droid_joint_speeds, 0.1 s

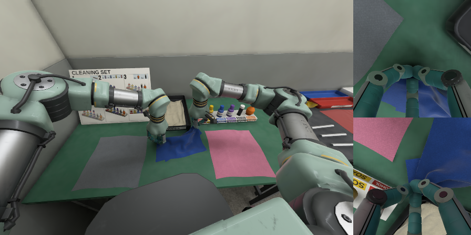R joints 83 48 -80 112 -141 122 124, 479 -255 58, 8 -8 -99, 24 97 -6, 0, tips 0 -5 146, 8 -1 147, -2 7 145. L joints 103 1 -113 90 -104 86 26, 466 -39 24, 3 10 -99, 83 -55 -3, 0, tips 0 7 144, 5 -2 145, -10 -5 144. Torso joints 267. Base. Head -17 43. Camera 105 -26 507, 70 -22 -69, -30 -96 0

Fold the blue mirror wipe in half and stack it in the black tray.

[0.00, 0.00, 0.00, 0.02, 0.00, 0.01, 0.01, 0.92, 0.000, -0.132, 0.029, 0.151, 0.080, 0.059, -0.141, 0.080, 0.050, 0.00, 0.00, 0.00, 0.00, 0.00, 0.00, 0.00, 0.87, 0.000, 0.064, 0.010, 0.071, -0.049, 0.020, -0.060, -0.029, 0.021, 0.000, 0.000, 0.000, 0.00, 0.00, 0.00]
